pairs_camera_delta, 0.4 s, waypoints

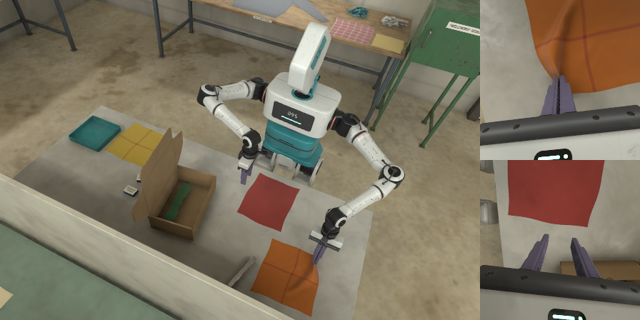R 29 83 1481, -7 65 76, -43 66 -61, 48. L 327 436 1376, -20 82 54, -90 -37 24, 3. Base. Camera 1327, 7 -65 -75

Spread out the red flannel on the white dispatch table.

R: position x=+0 y=+0 z=+0 rotation rx=+0.0 ry=+0.0 rz=+0.0 | L: position x=+37 y=-13 z=+16 rotation rx=+0.3 ry=+0.1 rz=+0.0 grip=+1 | base forward=+0 left=+0 turn_left=+0.0
